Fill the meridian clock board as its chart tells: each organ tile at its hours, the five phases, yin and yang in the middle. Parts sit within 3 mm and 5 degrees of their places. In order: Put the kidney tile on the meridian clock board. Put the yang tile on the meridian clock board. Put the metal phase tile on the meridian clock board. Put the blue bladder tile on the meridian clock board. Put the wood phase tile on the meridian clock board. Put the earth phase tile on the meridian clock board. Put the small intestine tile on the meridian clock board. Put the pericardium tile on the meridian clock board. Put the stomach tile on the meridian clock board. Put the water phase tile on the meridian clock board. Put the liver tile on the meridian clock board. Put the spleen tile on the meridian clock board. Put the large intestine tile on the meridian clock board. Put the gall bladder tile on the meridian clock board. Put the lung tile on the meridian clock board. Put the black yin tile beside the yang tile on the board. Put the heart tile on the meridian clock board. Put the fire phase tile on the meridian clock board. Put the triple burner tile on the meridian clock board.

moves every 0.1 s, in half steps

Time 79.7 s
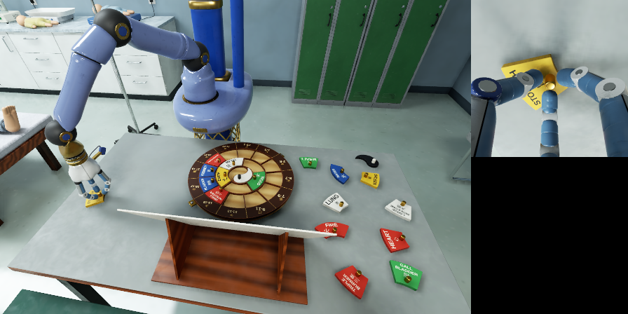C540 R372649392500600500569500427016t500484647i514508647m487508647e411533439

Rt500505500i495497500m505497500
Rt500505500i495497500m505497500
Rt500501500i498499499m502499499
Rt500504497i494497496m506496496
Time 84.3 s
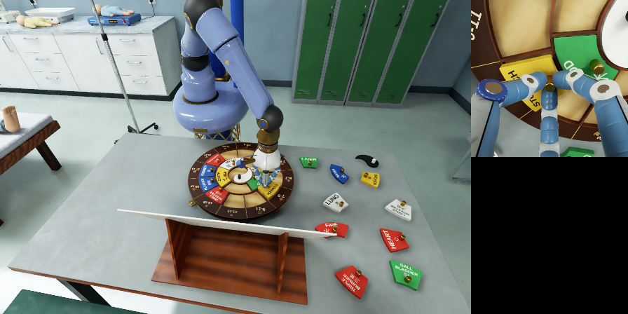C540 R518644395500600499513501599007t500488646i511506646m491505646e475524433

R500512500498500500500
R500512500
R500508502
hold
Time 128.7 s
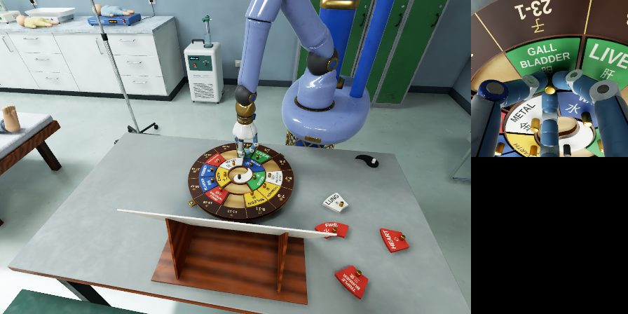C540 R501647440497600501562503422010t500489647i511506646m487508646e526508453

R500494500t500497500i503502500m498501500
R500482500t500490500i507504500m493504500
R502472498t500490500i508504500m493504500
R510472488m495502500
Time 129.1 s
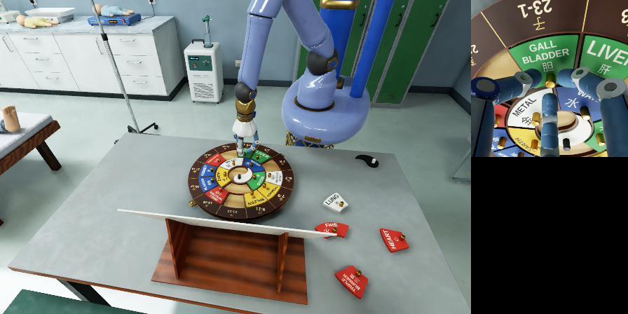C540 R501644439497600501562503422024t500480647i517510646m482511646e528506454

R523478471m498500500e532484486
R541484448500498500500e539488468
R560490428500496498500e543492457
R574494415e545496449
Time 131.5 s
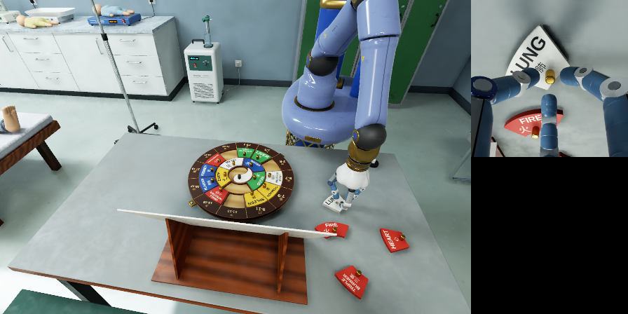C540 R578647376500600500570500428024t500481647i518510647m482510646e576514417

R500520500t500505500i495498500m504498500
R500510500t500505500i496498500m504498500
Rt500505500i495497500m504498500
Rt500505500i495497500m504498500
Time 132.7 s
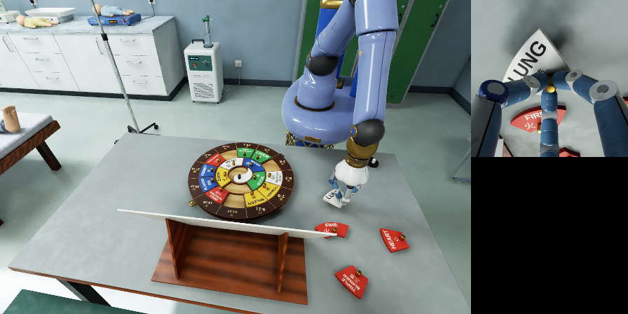C540 R576642377500600499566499425007t500490646i510506646m489506646e575512419

R456458535502540502500
R440470550502556500500
R428484560500570500500t500506497i491495495m508495495
R421496566502576500500t500507497i490494495m510495495e483482528
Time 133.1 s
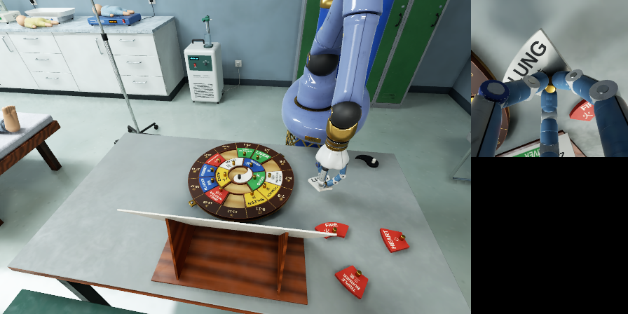C540 R563637389501600499527499404007t500490646i510506646m489506646e571505428

R419500568502578502500t500508496i489494494m511494494e480488522
R417500568502578502500e473488521
R415498569502580502500e469490520
R417500568502580500500e469492518
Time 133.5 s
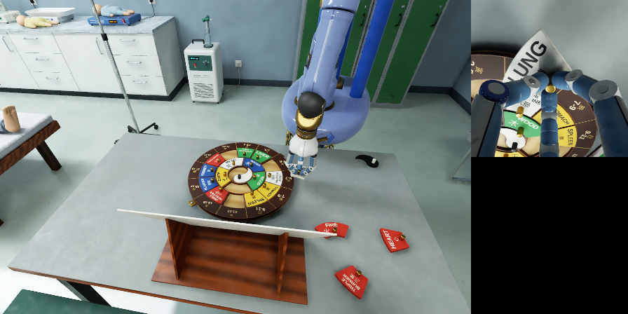C540 R545637403501600500468500405007t500490646i510506646m489506646e565502433

R417500568500578502500e466494516
R419500568502576502500e466496515
R425500565502572502500
R433502557502564502500
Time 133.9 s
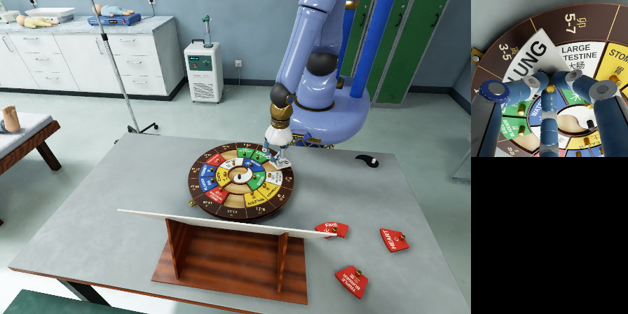C540 R528637417500600500423500437007t500490646i510506646m489506646e557501437

R451508540502548502500
R468518524500532500500t500506497i490495495m509496496
R484524513500514500500i492496495m508497496
R495526505t500505497i492496496
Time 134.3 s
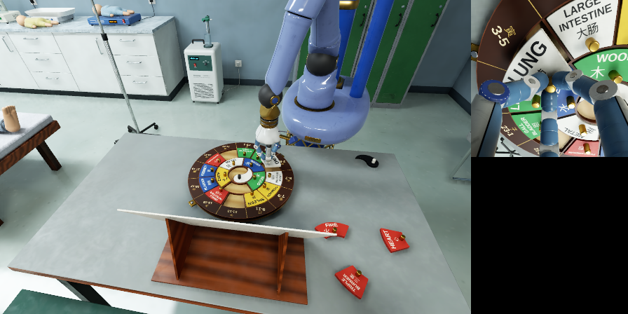C540 R522641422501600500412501453007t500490646i510506646m489506646e550504436

R502516500500500502500
R502506500
hold
hold
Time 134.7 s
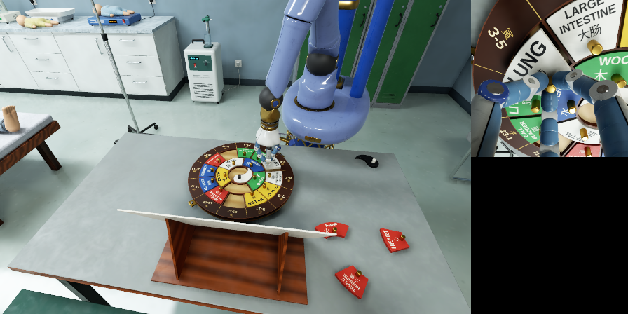C540 R522643422500600500412500453007t500490646i510506647m489506646e549505434

R500504498498498498500
R502510498497496496500
R500512500
R500512500500500498500
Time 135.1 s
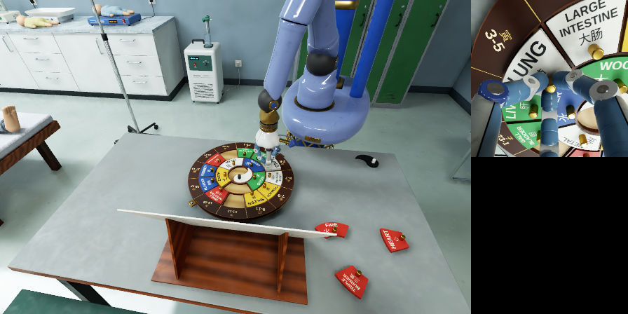C540 R522645422502600499412501452007t500490646i510506647m489506646e546506435

R500512500
R500510500
R500506500
hold
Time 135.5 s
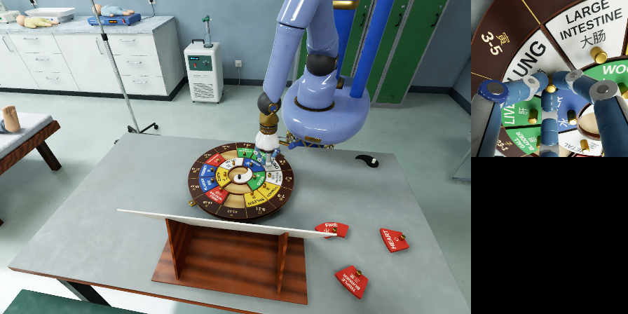C540 R522647422502600499412501452007t500490646i510506647m489506646e544507434

hold
R500500500t500504498i494497497m506497497
R500502500t500501499i498499499m502499499
Rt500499500i501500500m499500500
R500500500t500499500i501501500m499501500
R500498500t500498500i502501500m498501500
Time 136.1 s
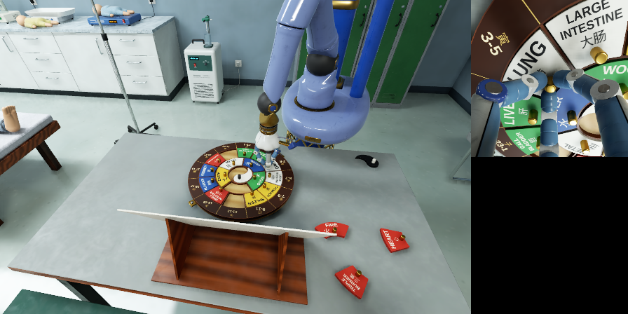C540 R522647422502600499412501452010t500488646i512506647m487507646e544508434

R500492500t500498500i502502500m498502500
R500482500t500494500i505503500m495503500
R502474498t500491500i507504500m493504500
R514474485500502500500t500492500m495503500
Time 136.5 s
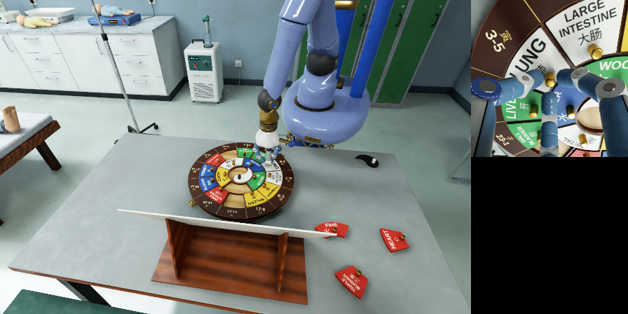C540 R522644422502600499412501452021t500482646i516509647m483509646e547505435

R527478472500506500500
R549484448500510500500i502501500
R571490426502514500500
R585496413502516502500
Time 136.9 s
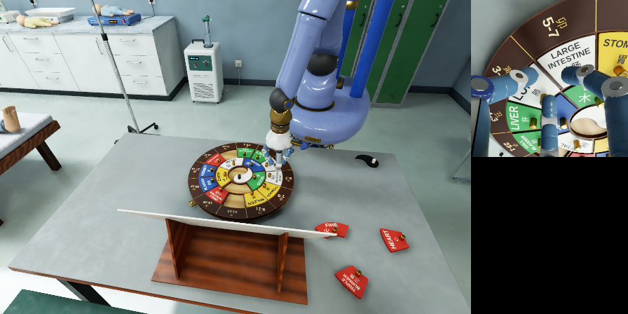C540 R532640411502600499409502458029t500478646i520511647m480511646e559504432

R595498411500518502500
R597500419500520500500
R596500427500520500500
R596500439500518500500
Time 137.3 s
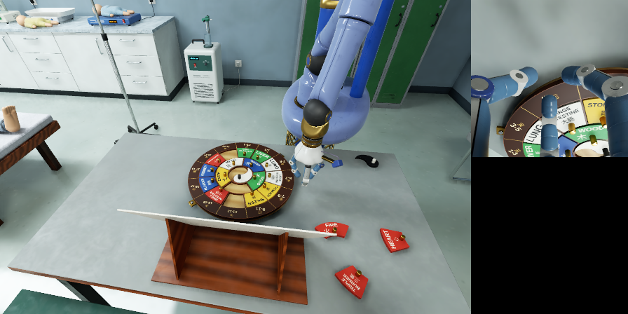C540 R553640393501600500404501472029t500478646i520511647m480511646e577507425

R597500453498518500500
R594500470498520500500
R595498484500520500500e569506511
R594500501500520500500e567502520
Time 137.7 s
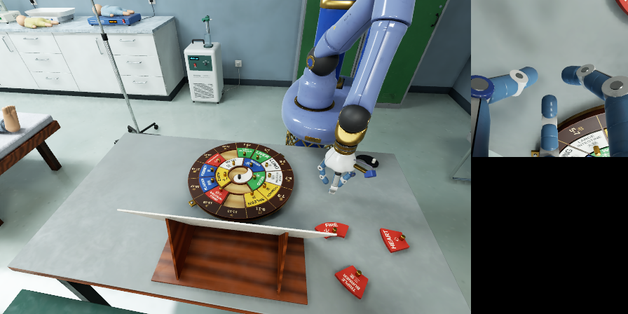C540 R574640386501600500401501486029t500478646i520511647m480511646e593509426

R592500515498518500500e558498528
R590498534500518500500e554492537
R591498550500520500500e551490545
R591500564500520500500e549488554
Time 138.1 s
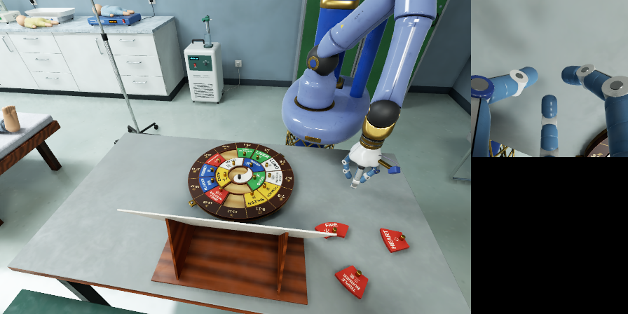C540 R594640393500600500400500501029t500478646i520511647m480511646e605508434

R589500575500518500500e546488559
R588502587500518500500e542488563
R587508596500520500500e543492565
R581514595502518500500
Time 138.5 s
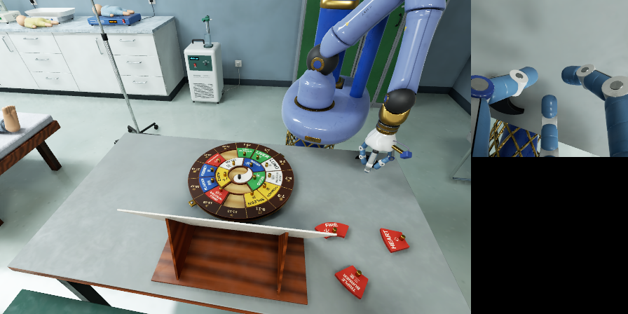C540 R614641411500600499401500515029t500478646i520511647m480511646e615505448

R572516588502516500500
R553514567502512500500
R534510542
R516506519502502500500
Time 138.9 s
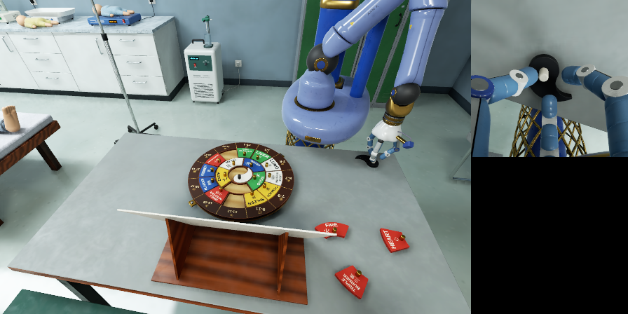C540 R625644426499600500403500524029t500478646i520511647m480511646e622506457

hold
R500500502
R500498500500500498500
hold
